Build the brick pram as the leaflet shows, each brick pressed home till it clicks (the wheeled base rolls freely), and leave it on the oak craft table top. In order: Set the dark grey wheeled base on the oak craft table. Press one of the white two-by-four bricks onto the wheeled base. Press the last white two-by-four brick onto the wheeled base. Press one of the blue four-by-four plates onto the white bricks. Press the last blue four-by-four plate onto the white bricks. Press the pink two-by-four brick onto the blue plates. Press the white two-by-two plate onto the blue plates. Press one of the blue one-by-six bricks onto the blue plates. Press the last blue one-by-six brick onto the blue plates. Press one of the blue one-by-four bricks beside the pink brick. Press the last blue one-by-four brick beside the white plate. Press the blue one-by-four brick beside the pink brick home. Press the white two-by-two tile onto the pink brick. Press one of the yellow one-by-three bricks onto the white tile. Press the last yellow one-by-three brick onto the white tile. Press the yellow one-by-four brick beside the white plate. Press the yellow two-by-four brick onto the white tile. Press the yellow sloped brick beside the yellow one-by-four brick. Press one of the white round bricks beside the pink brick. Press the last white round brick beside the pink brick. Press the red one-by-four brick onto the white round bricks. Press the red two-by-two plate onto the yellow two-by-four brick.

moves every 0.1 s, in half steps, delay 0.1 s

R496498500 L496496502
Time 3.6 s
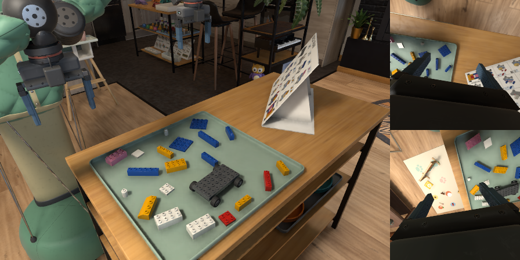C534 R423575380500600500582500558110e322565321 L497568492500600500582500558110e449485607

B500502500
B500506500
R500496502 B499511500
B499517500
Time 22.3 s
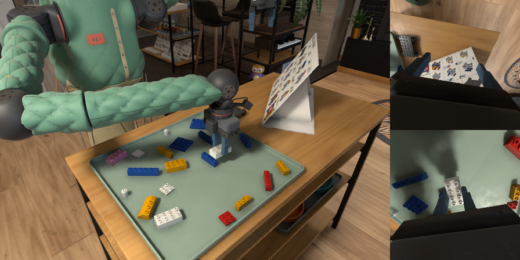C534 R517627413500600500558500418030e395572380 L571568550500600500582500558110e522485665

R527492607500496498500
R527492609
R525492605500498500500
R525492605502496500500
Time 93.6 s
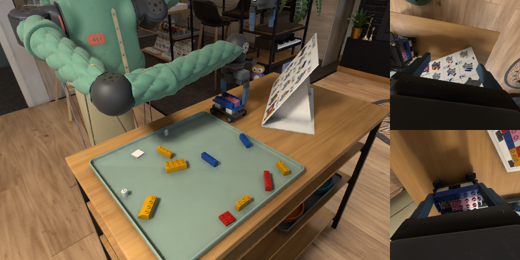C534 R536625493500600500565500424104e440576410 L571568550500600500582500558110e522486664

R496474502
R497456494500502500495
R492452465500512500500
R485462434500524500489
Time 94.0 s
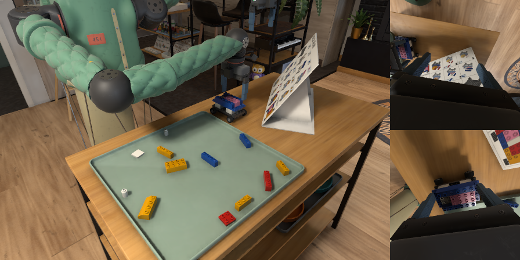C534 R536619492500600500564500423099e440573410 L571568550500600500582500558110e522485664

R482480410500530500500
R480496401500530500491
R481508397500530500500e453516465
R482514402500530500500
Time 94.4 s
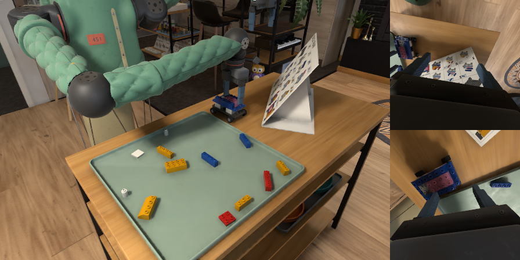C534 R533616472500600500546500411080e431571401 L571568550500600500582500558110e522485664

R482526406500530500500
R485534418500528500500
R487538436500524500500
R489536453498518500500
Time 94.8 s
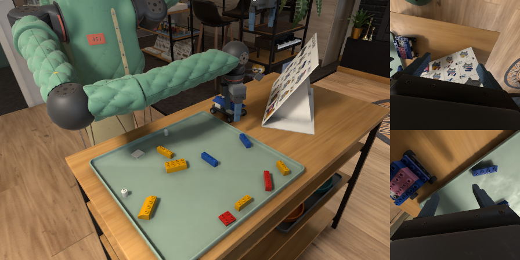C534 R530622453500600501526501403080e420575393 L571568550500600500582500558110e522485664

R491530471498514500500
R496520485500508500500
R496510496500504500500
hold
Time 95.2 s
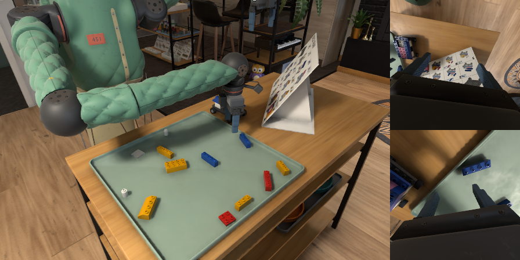C534 R529629448500600500517500401080e416578391 L571568550500600500582500558110e522485664

hold
hold
R505482494500498500500
R513468487500496500500
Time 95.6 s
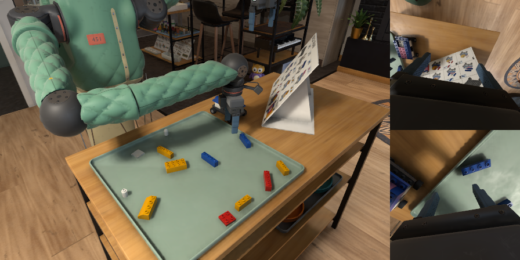C534 R529629448500600500517500401080e415579391 L571568550500600500582500558110e522485664

R529474469500492500500
R543494454500490500500
R543506452500490500500
R535512459500492498500
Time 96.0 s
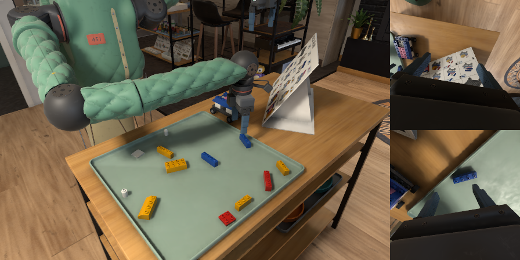C534 R536625440499600500523500403080e418575393 L571568550500600500582500558110e522485664

R521514476
R509512489498498498500
R502506496498498500500
hold
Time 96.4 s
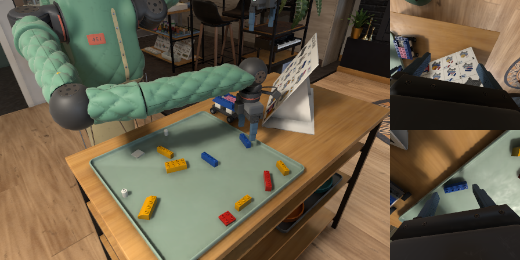C534 R541629436500600500526500403080e421576394 L571568550500600500582500558110e522485664

R498496500
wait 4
R496496500
hold
hold
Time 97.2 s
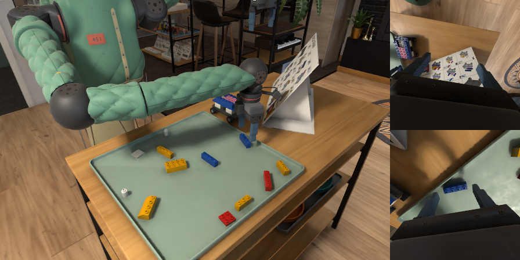C534 R541629435500600500526500403080e421575394 L571568550500600500582500558110e522485664

hold
R498512502
R498526502
R496528502
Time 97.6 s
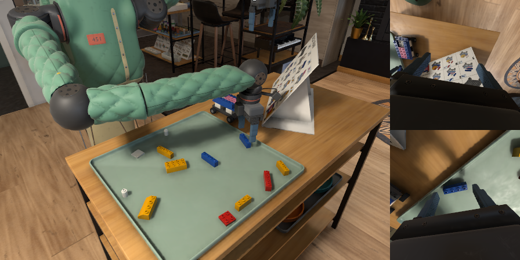C534 R541631435500600500526500403080e421576394 L571568550500600500582500558110e522485664

R496518500
R496510500
hold
hold
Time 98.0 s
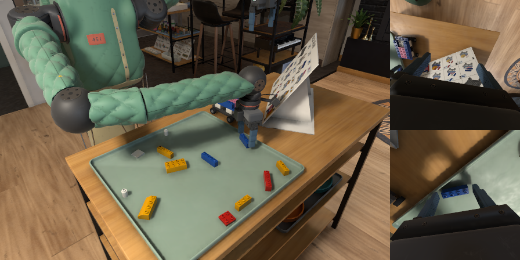C534 R541635435500600500526500403080e421578395 L571568550500600500582500558110e522485664

R498496502500500498460
R498496502500500500460
R498496500500500500460
R498496500500500500460
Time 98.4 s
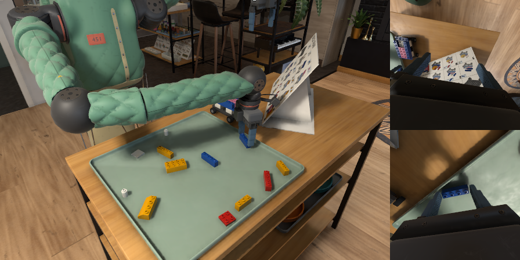C534 R541635435500600500526500403063e420578395 L571568550500600500582500558110e522485664

R498494502500500500490
R498476502500500500490
R498456504500504500490
R497450514500516500500
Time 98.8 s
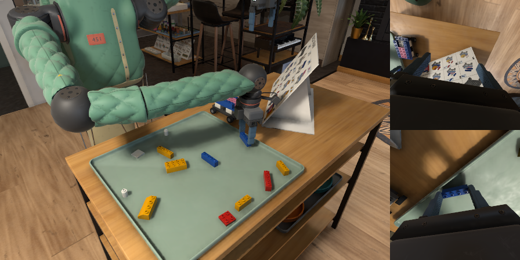C534 R541632435500600500526500403063e421578395 L571568550500600500582500558110e522485664

R497456528500528500500
R498466538500534500500
R497472544500536500500
R497478546500536500500
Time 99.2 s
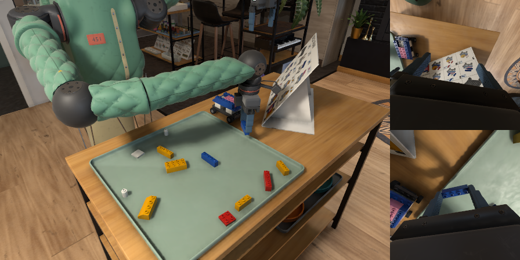C534 R541624442500600500505500400063e423574395 L571568550500600500582500558110e522485664

R499478548500538500500
R497480550500536500500e526514523
R497480550500536500500
R497482548500536500500
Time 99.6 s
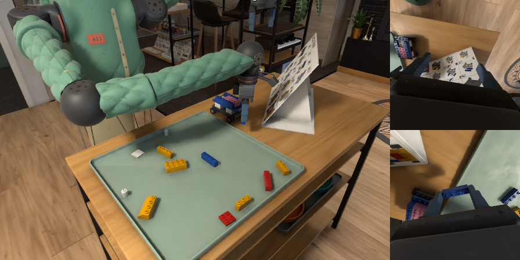C534 R541620452500600500478500402063e426575398 L571568550500600500582500558110e522485664

R497480548500536500500
R497480548500536500500
R497480550500536500500
R497482550500534500500
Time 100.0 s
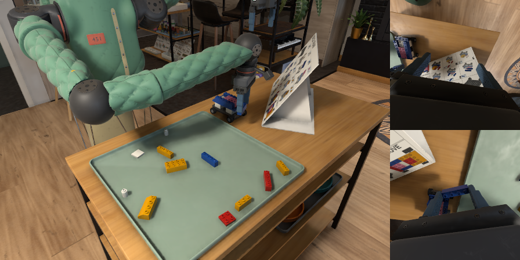C534 R541617462500600500452500412063e430576401 L571568550500600500582500558110e522485664

R497484548500534500500
R497486550500536500500
R497488548500534498500e526492521
R498496536500528498500e523480514
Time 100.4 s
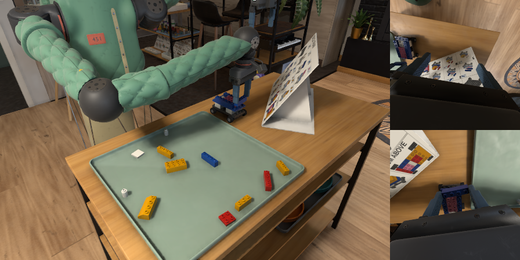C534 R540614473500600500431500427063e434577405 L571568550500600500582500558110e522485664

R498504522500518500500e515482510
R497504512500510500500e509492507
hold
hold
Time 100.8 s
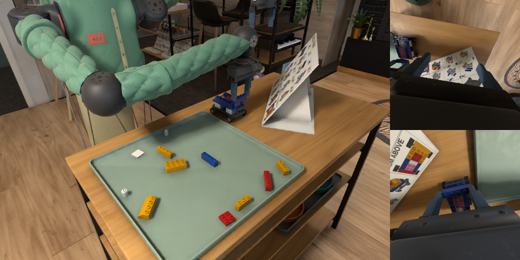C534 R541615477500600500423500436063e436573406 L571568550500600500582500558110e522485664

hold
R496506502
R496516504
R496520504
R498514504
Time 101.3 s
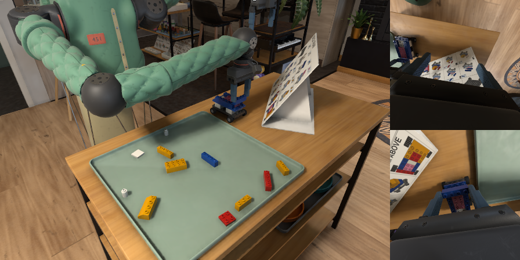C534 R540617477500600500423500436063e436574406 L571568550500600500582500558110e522485664

R498510502
R496506502
R496504500
R498502500
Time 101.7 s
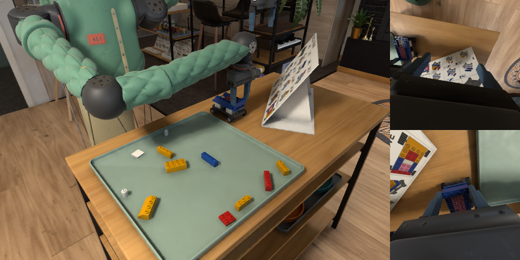C534 R540620477500600500423500436063e436576406 L571568550500600500582500558110e522485664

R498502502
hold
R496500500
R496500500
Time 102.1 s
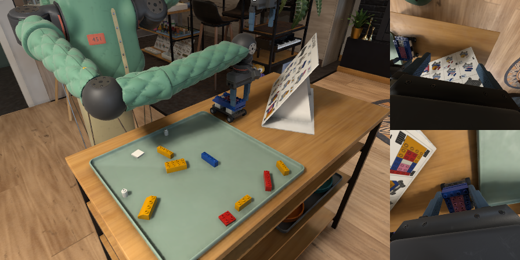C534 R540621478500600500423500436063e436576407 L571568550500600500582500558110e522485664

hold
R498502502
hold
hold
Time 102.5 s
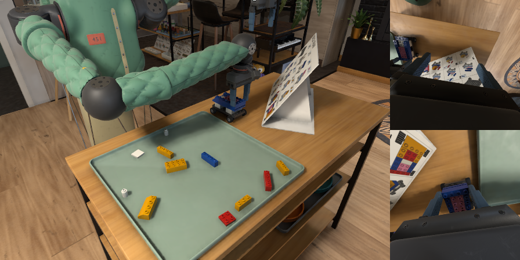C534 R540621477500600500423500436063e436577406 L571568550500600500582500558110e522485664

R498502500
hold
hold
hold
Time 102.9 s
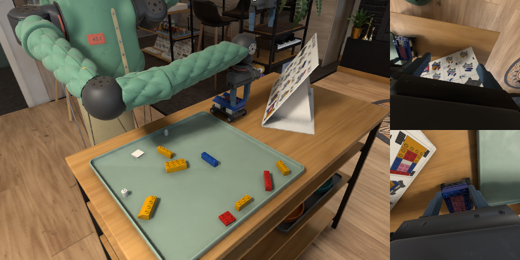C534 R540621477500600500423500436063e436576407 L571568550500600500582500558110e522485664

R496506502
R496512502
R498516500
R498516500
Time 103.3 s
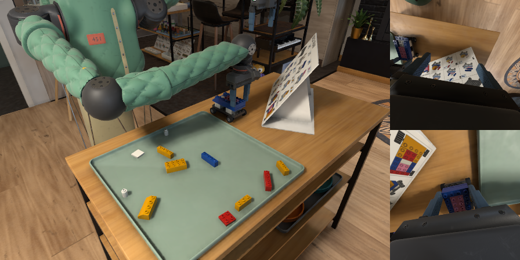C534 R540622478500600500423500436063e436577407 L571568550500600500582500558110e522485664

R498514500
hold
hold
R496510502500500500500
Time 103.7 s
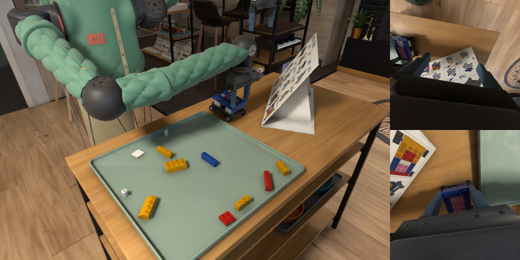C534 R540623477500600500423500436063e436577407 L571568550500600500582500558110e523485664

hold
hold
hold
hold
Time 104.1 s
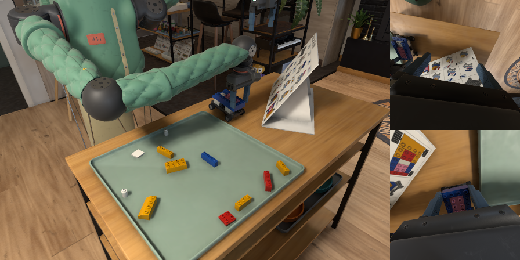C534 R540623477500600500423500436063e436577407 L571568550500600500582500558110e522485664

hold
hold
hold
hold
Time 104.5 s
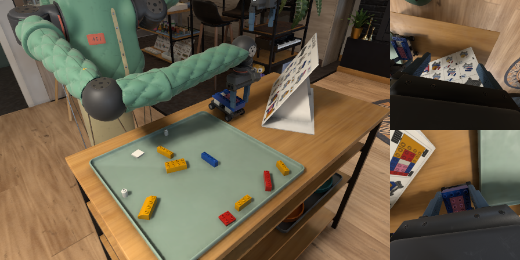C534 R540623477500600500423500436063e436577407 L571568550500600500582500558110e522485664

R498500500
R498494500500500500514
R498494500500500500510
R496494502
hold
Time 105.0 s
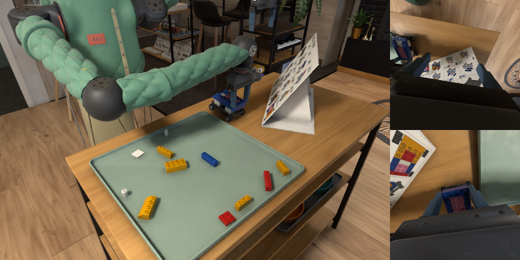C534 R540623477500600500423500436063e436577407 L571568550500600500582500558110e522485664

R496492502
R498474500
R495458491500500498496
R480464462
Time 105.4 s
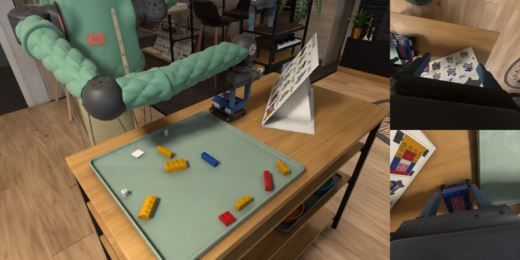C534 R540621477500600500423500436072e436576406 L571568550500600500582500558110e522485664

R461480429500500500487
R453500411
R452510406500498500487
R452516406
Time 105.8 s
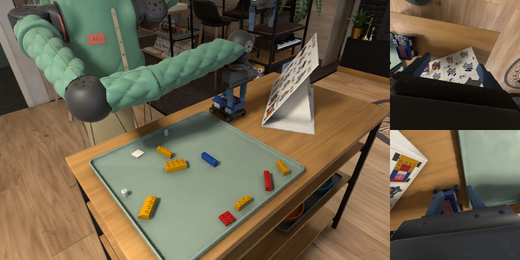C534 R534616465500600500423500436056e427574398 L571568550500600500582500558110e522485664

R451514408500500500490
R453514411
R452514406
R452514406
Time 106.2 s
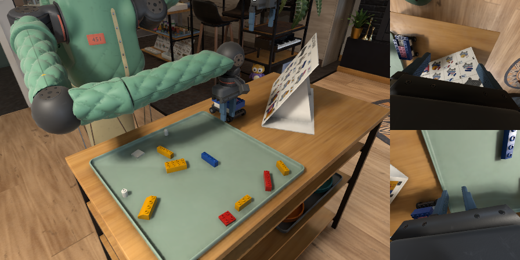C534 R524620445501600500424500435032e411575388 L571568550500600500582500558110e522485664

R452514406
R455514413
R458514419500498500500
R463514430
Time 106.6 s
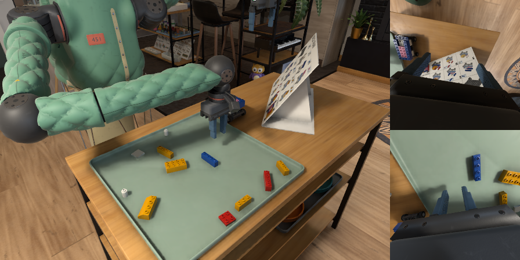C534 R514624425500600500424500435032e396576381 L571568550500600500582500558110e522485664

R470514444
R478514461
R488512481
R493506491
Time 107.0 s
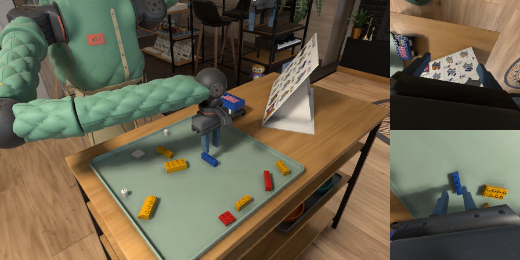C534 R509627412500600500424501435032e387577378 L571568550500600500582500558110e522485665

hold
hold
hold
R496514500
R496530500500502500500
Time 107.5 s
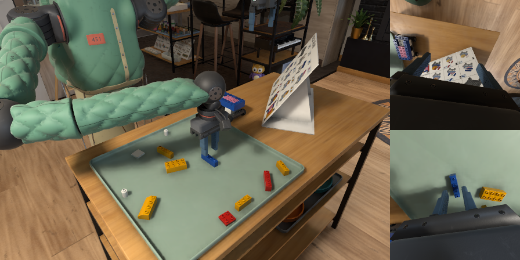C534 R508629411500600500424500435032e386577377 L571568550500600500582500558110e522485664

R496532500
R498522500
R498512500
hold
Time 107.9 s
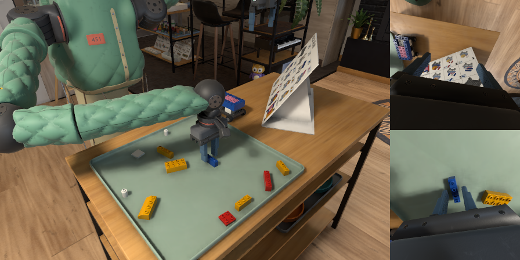C534 R508635411500600500424500435032e385580378 L571568550500600500582500558110e522485664

hold
R496496502500500500468
hold
hold
R498498500
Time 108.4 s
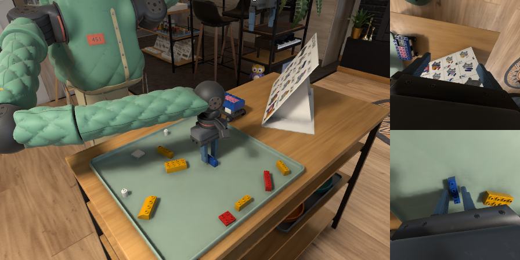C534 R508636411500600500424500435018e385580378 L571568550500600500582500558110e522485664

hold
hold
R498486504500498500500
R499466508500492500500
R501454524500482500500
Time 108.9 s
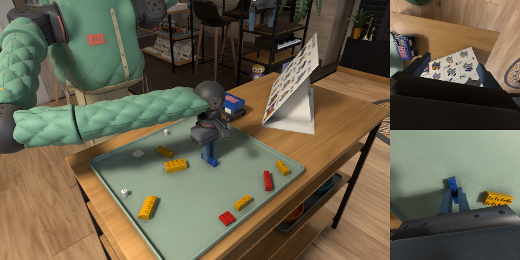C534 R508635411500600500424500435015e385580378 L571568550500600500582500558110e522485664

R505456549500472500500
R509466567500466500500
R510474572500464500500
R510478574500464500500
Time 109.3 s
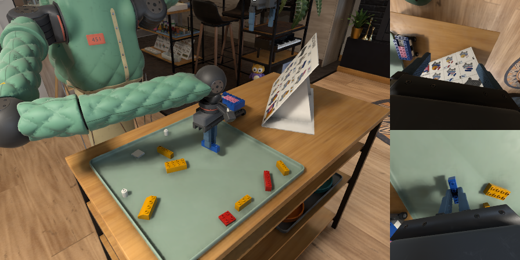C534 R509627420500600500437500422015e390576379 L571568550500600500582500558110e522485665

R508480575500462500500
R508480575500462500500
R508480575500464500500
R510480574502464498500
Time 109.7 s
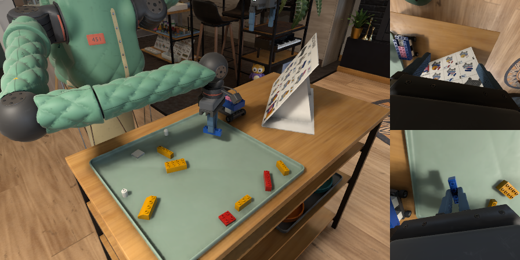C534 R512623436500600500461499408015e398574381 L571568550500600500582500558110e522485664

R510480574502464498500
R508480575500464500500
R508480573500464500500
R510480575500464500500
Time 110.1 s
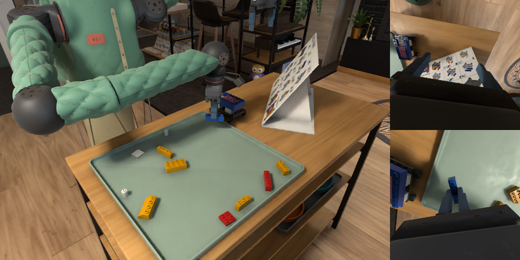C534 R514619452500600500487500401015e407572385 L571568550500600500582500558110e522485664

R508480573500464500500
R508480575500462500500
R508482575500462500500
R510484574500464500500
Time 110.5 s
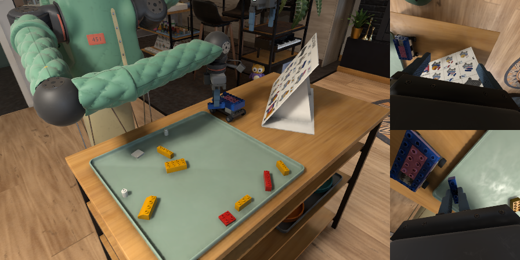C534 R516616468500600500515500401015e417569391 L571568550500600500582500558110e522485664

R510486574502464498500
R508490575502466498500
R508492577500464500500
R508494573500464500500
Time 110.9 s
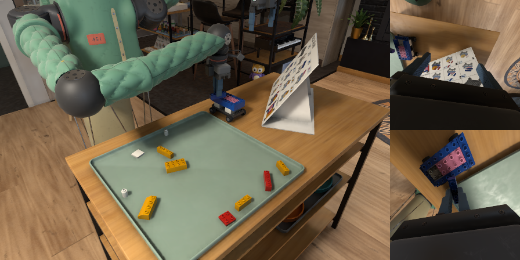C534 R519614484500600500540500409015e427568397 L571568550500600500582500558110e522485664

R509498567500468500500
R506506553500474500500
R503512532500482498500
R498510516500490498500
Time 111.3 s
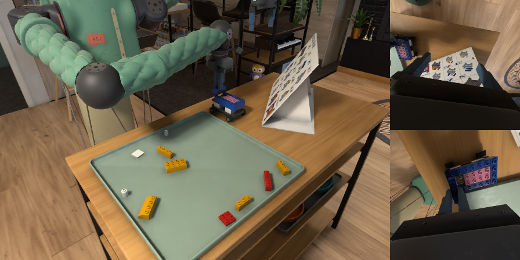C534 R521614498500600500561500421015e436567405 L571568550500600500582500558110e522485664

hold
hold
hold
hold
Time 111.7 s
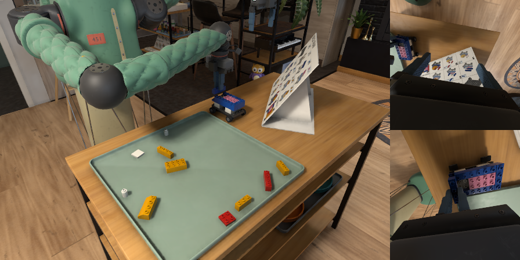C534 R521616499500600500564500423015e437568406 L571568550500600500582500558110e522485664

R496508504
R491516505
R494518503
R496516500
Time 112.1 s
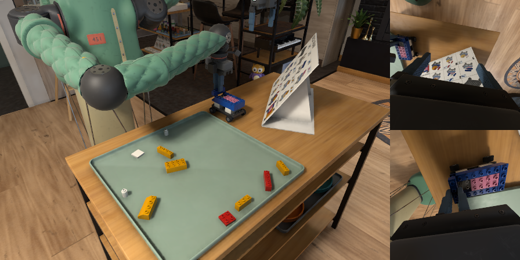C534 R521618500500600500564500423015e437569406 L571568550500600500582500558110e522485664

R498512500
R498508500
R498504500
R498502500
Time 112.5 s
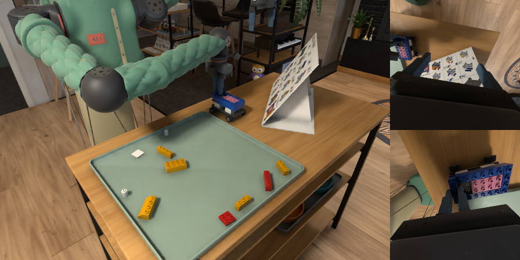C534 R521621500500600500564500423015e437570406 L571568550500600500582500558110e522485664

R498500500
R496500502
R496502502
hold
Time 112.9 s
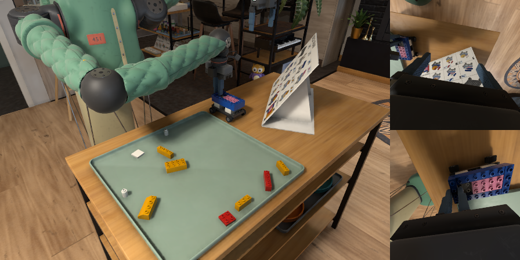C534 R521622500500600500564500423015e437571406 L571568550500600500582500558110e522485664

R498502500
hold
hold
hold
